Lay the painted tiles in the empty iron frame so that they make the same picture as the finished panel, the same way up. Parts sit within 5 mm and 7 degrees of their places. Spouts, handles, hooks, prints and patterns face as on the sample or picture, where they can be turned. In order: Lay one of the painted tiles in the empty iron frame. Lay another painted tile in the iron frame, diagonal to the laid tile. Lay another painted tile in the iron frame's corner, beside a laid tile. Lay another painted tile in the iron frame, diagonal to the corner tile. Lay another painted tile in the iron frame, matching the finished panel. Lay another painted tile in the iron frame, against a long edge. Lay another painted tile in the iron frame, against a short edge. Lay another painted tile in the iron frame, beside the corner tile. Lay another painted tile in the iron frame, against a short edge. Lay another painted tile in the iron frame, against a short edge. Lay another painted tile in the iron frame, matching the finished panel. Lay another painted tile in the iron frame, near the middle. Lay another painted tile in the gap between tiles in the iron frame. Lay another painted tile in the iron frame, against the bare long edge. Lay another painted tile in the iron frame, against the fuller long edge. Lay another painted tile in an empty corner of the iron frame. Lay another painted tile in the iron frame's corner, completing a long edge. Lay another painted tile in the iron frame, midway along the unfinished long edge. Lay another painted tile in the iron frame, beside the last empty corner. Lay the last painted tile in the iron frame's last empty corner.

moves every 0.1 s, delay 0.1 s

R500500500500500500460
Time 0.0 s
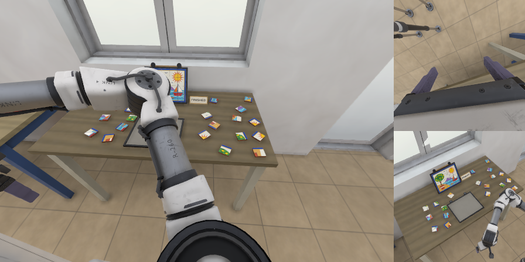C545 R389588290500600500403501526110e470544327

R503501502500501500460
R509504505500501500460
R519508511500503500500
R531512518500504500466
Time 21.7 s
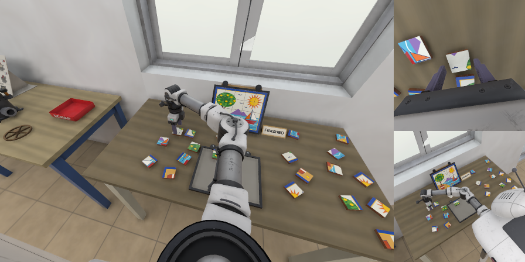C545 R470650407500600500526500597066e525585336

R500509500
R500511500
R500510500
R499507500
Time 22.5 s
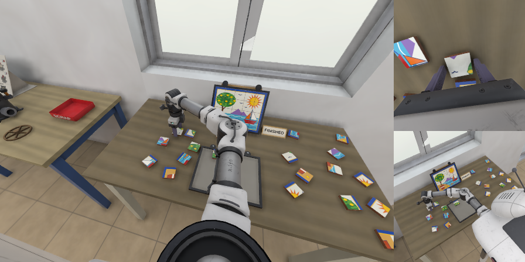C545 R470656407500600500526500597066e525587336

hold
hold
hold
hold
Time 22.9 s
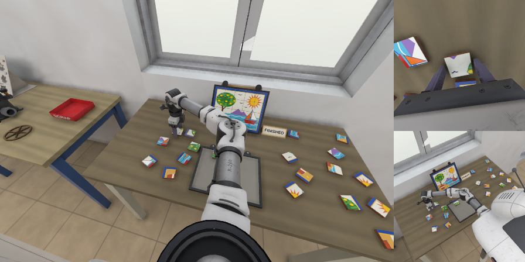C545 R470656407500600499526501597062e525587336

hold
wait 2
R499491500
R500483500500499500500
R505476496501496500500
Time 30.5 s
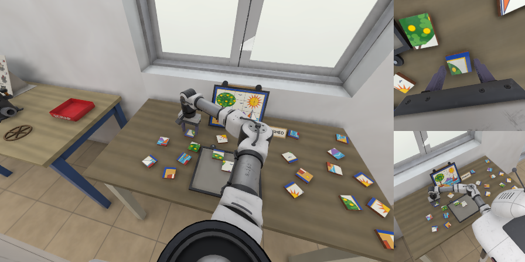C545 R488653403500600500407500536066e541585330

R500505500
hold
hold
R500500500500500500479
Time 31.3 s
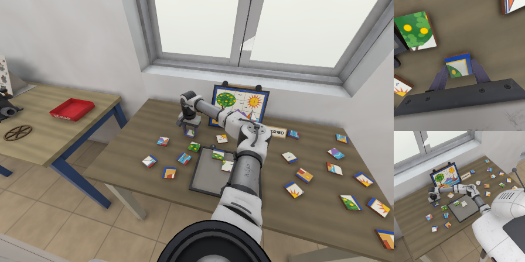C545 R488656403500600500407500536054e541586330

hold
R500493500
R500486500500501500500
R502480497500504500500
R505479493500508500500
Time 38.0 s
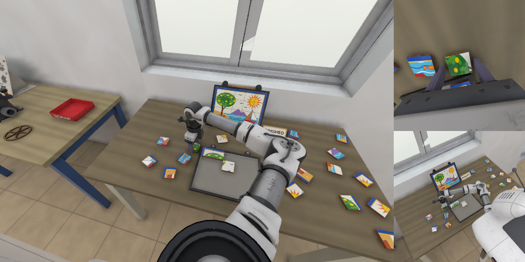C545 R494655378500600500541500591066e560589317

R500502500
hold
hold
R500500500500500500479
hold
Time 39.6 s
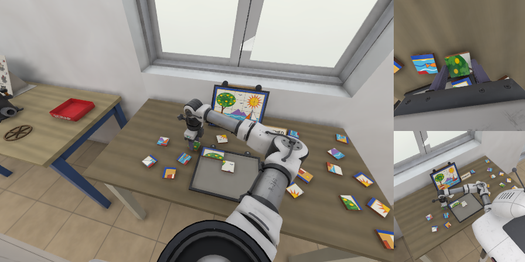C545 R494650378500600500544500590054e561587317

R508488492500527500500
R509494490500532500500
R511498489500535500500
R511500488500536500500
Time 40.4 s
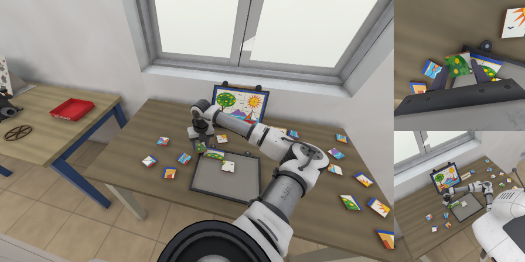C545 R502646369500600500598499520054e569586310

R511500489500536501500e510506487
R511500489499536500500e509504488
R511500488499536500500
R511500488500536500500
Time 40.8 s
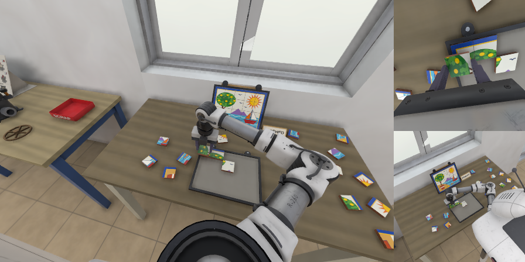C545 R506645365500600500595500469054e573589304

R511500489500536500500
R511500489500536500500
R511500489500536500500
R511501489500535500500
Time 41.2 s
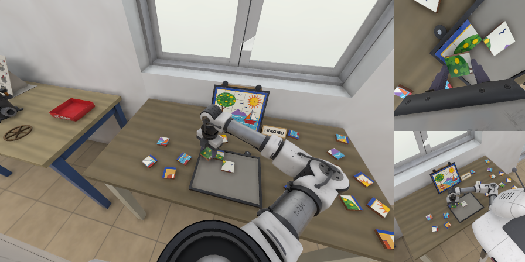C545 R512646359500600500562500421054e577591297

R510501488500535500500e507509486
R510503488500536500500
R511504489500536500500
R511505490499534500500
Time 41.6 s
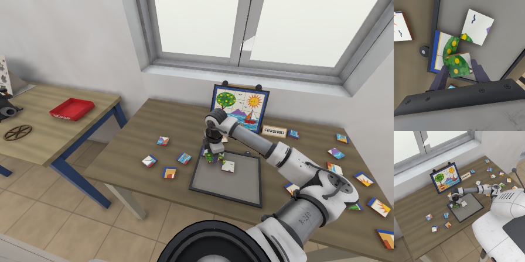C545 R515646355500600500522500402054e579593293

R509506490500531501500
R508506492500525500500
R506505494500518500500
R503504497500510500500
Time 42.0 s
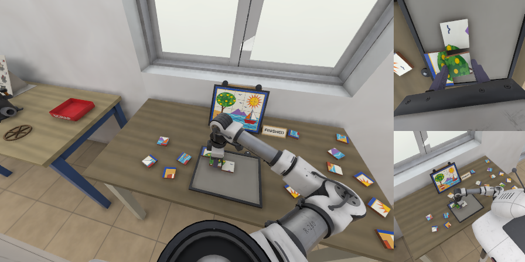C545 R519648351500600500481500402054e581597287

R501503499500505500500
R500501500
hold
hold
hold
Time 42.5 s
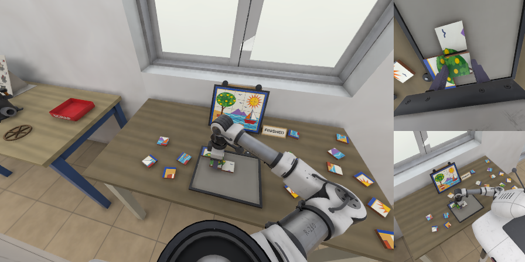C545 R520650351500600500474500403054e582598286

hold
R500500500
R500502500500499500500
R500503500
R500504500
R501504500
R502504501
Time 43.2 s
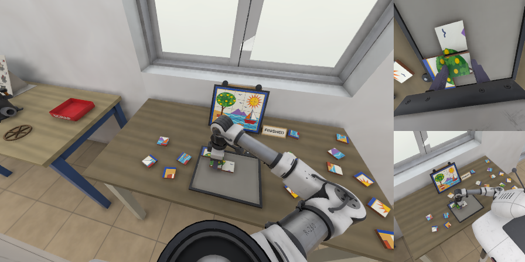C545 R520651351500600500475500403054e582598286

R502503501
R501503501500500500512
R500502500
hold
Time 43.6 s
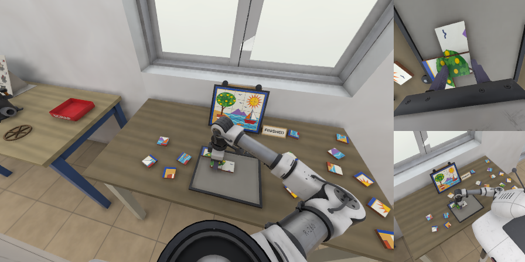C545 R520652351500600500475500403054e582599286

hold
hold
hold
hold
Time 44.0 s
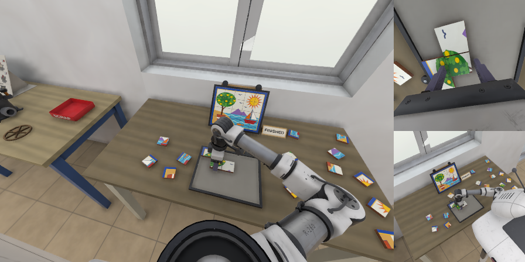C545 R520652351500600500475500403066e582599286

hold
R500496500
R500492501
R502489507500498500500
R504488515500496500500
R508491529500493500500
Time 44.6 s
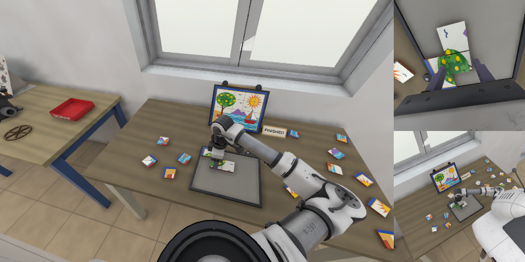C545 R520650352500600500476500403066e582597286

R512495542500489500500e490494522
R515500551500487500500
R516503554500486500500
R516505553501486500500
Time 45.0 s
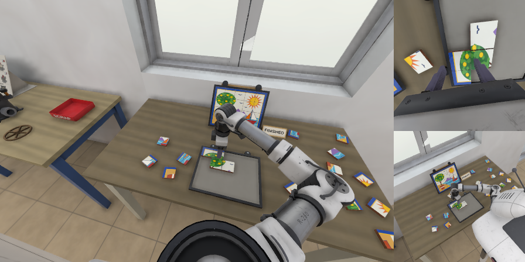C545 R525647368500600499490499401066e578594295

R514505550501487500500
R512505540501490500500
R508505529501493499500
R505504516501496499500
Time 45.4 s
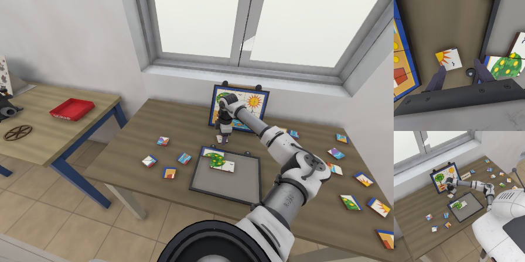C545 R531649388500600499508499400066e570592307

R502502507
hold
R500501500
hold
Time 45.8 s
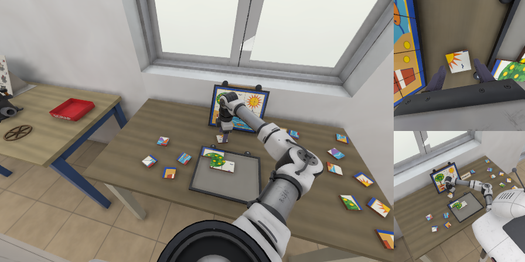C545 R532651392500600500511500401066e568591309

hold
hold
R500504500
R500508500
R501510501
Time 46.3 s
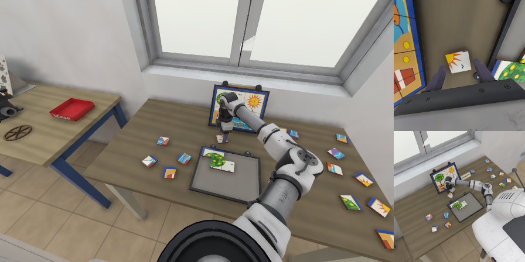C545 R532652392500600500511500401066e568592309

R501509501
R500507500
R500505499
hold
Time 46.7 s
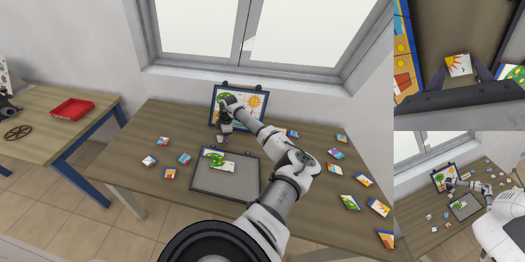C545 R532655392500600500511500401066e567594309

R500501500
R500500500500500500479
hold
hold
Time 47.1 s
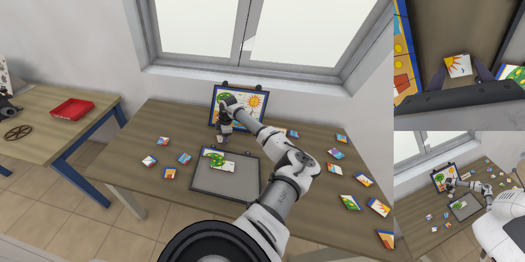C545 R532656392500600500511500401060e567594309

hold
hold
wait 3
R500492500
R500485499
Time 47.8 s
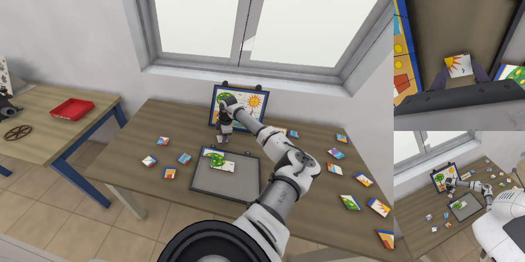C545 R532655392500600500511500401054e568593309

R502479494500501500500
R504479486500503500500
R509482474500506500500
R512488461500508501500
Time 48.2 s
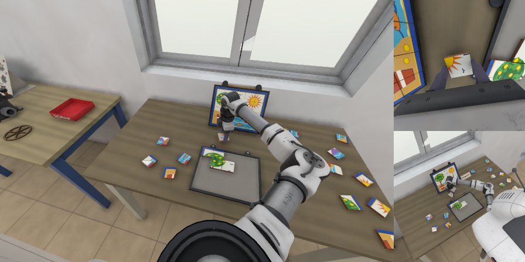C545 R533647388501600500508500400054e570590307

R515494453500510501500e526508459
R516500450499511500500e524510456
R517504449499512500500
R517506449499511500500
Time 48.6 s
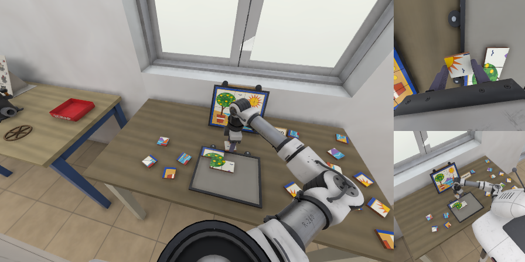C545 R540646369500600501494501400054e580592291

R516507450499511500500
R514507454499510500500
R511507463499508500500
R508506474499506500500
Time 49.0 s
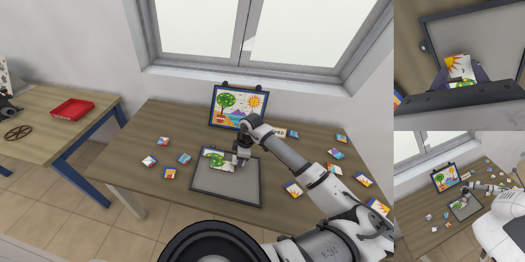C545 R546648349500600500479500402054e587595272

R505505485
R502503494500501500500
hold
R500500500
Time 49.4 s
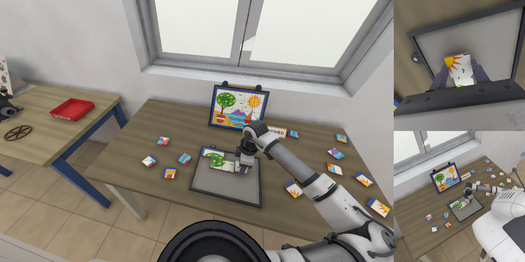C545 R548650344500600500475500403054e589597264

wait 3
R500502500
R501504500500501500500
R501505500
R500505500
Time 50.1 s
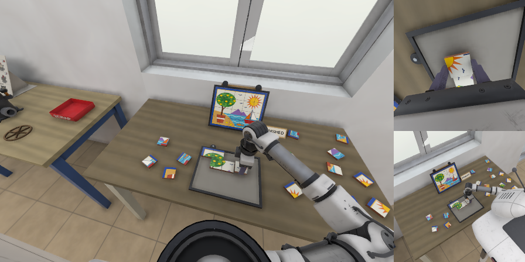C545 R548651344500600500474500403054e588597264

R499504500
R498503501
R498503501
R499504500
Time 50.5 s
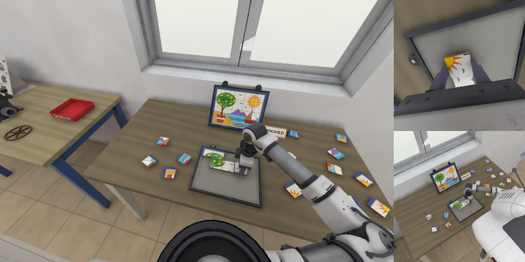C545 R548652344500600500474500403054e588598264

R500504500
R501503500500500500512
hold
hold
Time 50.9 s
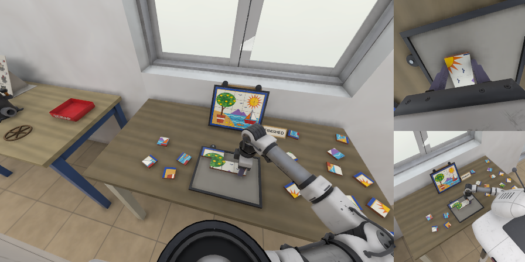C545 R547654344500600500474500403054e588599264

hold
hold
hold
hold
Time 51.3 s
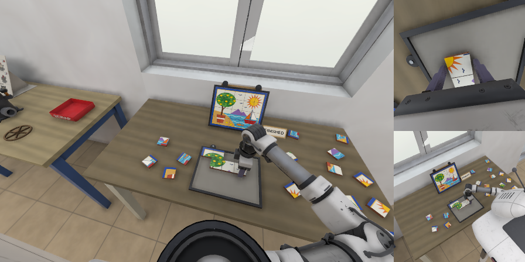C545 R547654344500600500474500403066e588599264

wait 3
R499495500
R500489500500500501500
R507484502500498501500
R516484504500496500500
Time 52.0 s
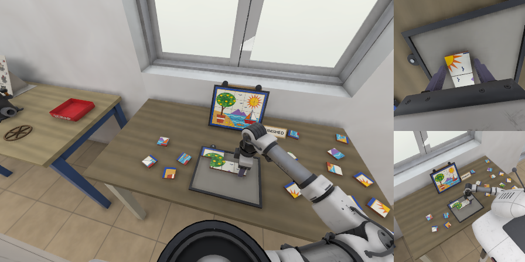C545 R547652344500600500474500403066e588598264

R530487508500492500500
R543491511500489500500
R552495514500486500500
R555498515500485500500e501494501
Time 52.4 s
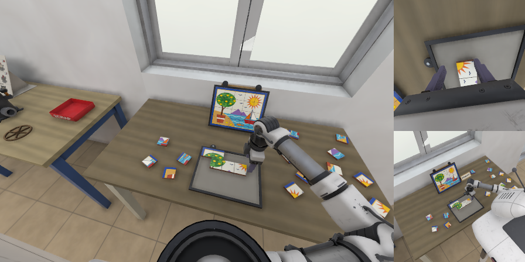C545 R559646347500600500484500401066e590593262

R557501515500485500500
R557503515500485499500
R557504515501484499500
R556505515501484499500
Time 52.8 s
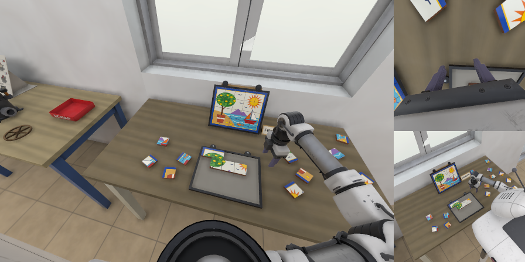C545 R585646354499600499509499400066e590590265

R555506514500485499500
R550507514500487499500
R540508511500489499500
R528507508500492500500
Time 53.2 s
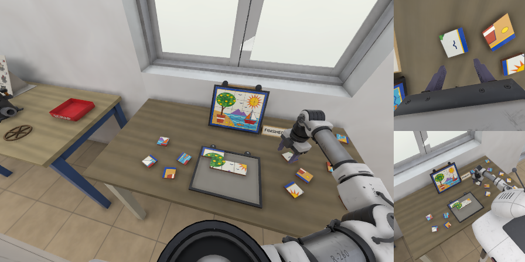C545 R605649359499600499527500404066e589588271

R515505504
R506503502501498499500
R502502501
hold
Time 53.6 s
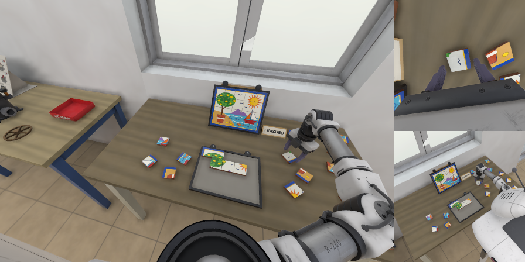C545 R612651361499600500534500406066e588588275

hold
hold
hold
R500504500500501500500
R501507500
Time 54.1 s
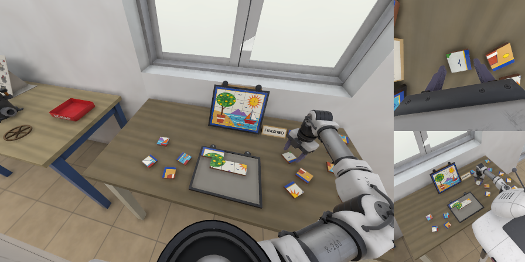C545 R613651361500600500535500406066e588588275

R501509501500501500500
R501509501500501500500
R501507500
R501504500
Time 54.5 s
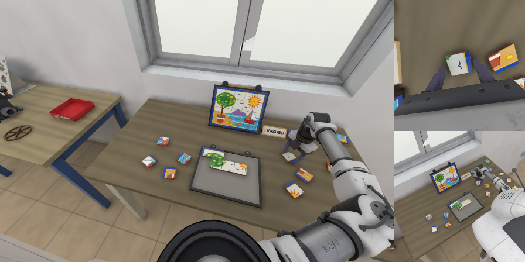C545 R613654362500600500533500406066e587590275

hold
R500501500
R500500500500500500479
hold
R500500500
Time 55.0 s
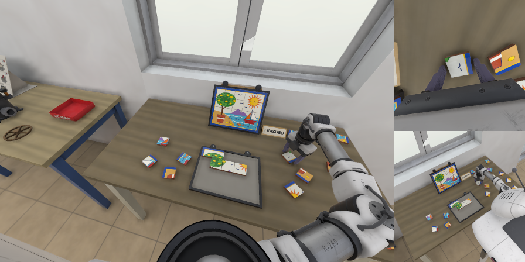C545 R613655362500600500533500406065e587590275

hold
hold
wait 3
R500493500
R499484500
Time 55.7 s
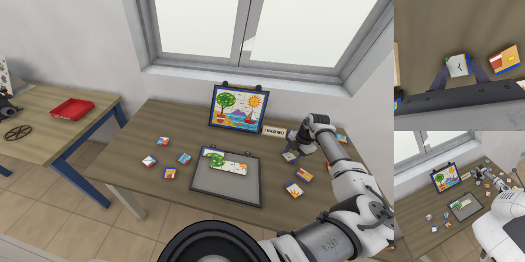C545 R613655362500600500533500406054e587590275

R496477500500496500500
R491477500500491500500
R482481500499482500500
R474487500499475500500
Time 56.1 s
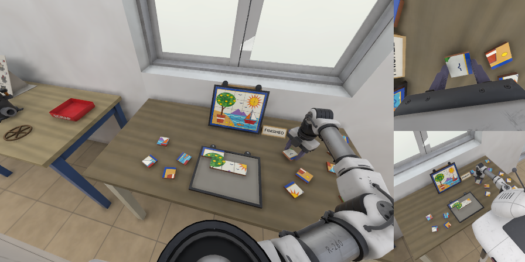C545 R611647362500600500541500409054e588586274

R468493500500470500500
R466498500500467501500e501504494
R466500500500466501500
R466501500500467500500
